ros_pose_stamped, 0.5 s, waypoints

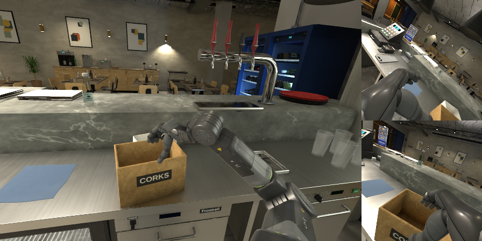R 414 -454 1098, 45 18 -87, 84 -42 35, 76, tips 15 1 125, 21 93 125, 4 92 126, -12 92 122, -28 94 107. L 407 35 1352, 18 -93 -31, -98 -18 -2, 96, tips 15 12 123, 21 -106 124, 4 -106 125, -13 -107 122, -28 -104 102. Camera 78 -80 1393, 51 -79 -35, -83 -56 5
right_pose: {position: {x: 0.4143, y: -0.4541, z: 1.0982}, orientation: {x: 0.806, y: 0.536, z: 0.245, w: 0.052}}
right_gripper: {position: 0.0764}
right_thumb: {thumb_x: 0.0145, thumb_y: 0.0009, thumb_z: 0.1246}
right_index: {index_x: 0.0207, index_y: 0.0927, index_z: 0.1252}
right_middle: {middle_x: 0.0039, middle_y: 0.0920, middle_z: 0.1257}
right_ring: {ring_x: -0.0124, ring_y: 0.0922, ring_z: 0.1218}
right_little: {little_x: -0.0280, little_y: 0.0940, little_z: 0.1075}
left_pose: {position: {x: 0.4069, y: 0.0354, z: 1.3520}, orientation: {x: 0.619, y: -0.522, z: 0.455, w: 0.371}}
left_gripper: {position: 0.0960}
left_thumb: {thumb_x: 0.0150, thumb_y: 0.0120, thumb_z: 0.1231}
left_index: {index_x: 0.0211, index_y: -0.1056, index_z: 0.1242}
left_middle: {middle_x: 0.0040, middle_y: -0.1062, middle_z: 0.1253}
left_ring: {ring_x: -0.0126, ring_y: -0.1069, ring_z: 0.1215}
left_little: {little_x: -0.0281, little_y: -0.1044, little_z: 0.1022}

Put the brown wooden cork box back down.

right_pose: {position: {x: 0.4104, y: -0.4519, z: 1.1662}, orientation: {x: 0.820, y: 0.509, z: 0.249, w: 0.085}}
right_gripper: {position: 0.0780}
right_thumb: {thumb_x: 0.0145, thumb_y: 0.0003, thumb_z: 0.1245}
right_index: {index_x: 0.0206, index_y: 0.0932, index_z: 0.1252}
right_middle: {middle_x: 0.0040, middle_y: 0.0935, middle_z: 0.1257}
right_ring: {ring_x: -0.0123, ring_y: 0.0940, ring_z: 0.1213}
right_little: {little_x: -0.0282, little_y: 0.0939, little_z: 0.1078}
left_pose: {position: {x: 0.4070, y: 0.0359, z: 1.3519}, orientation: {x: 0.620, y: -0.521, z: 0.454, w: 0.371}}
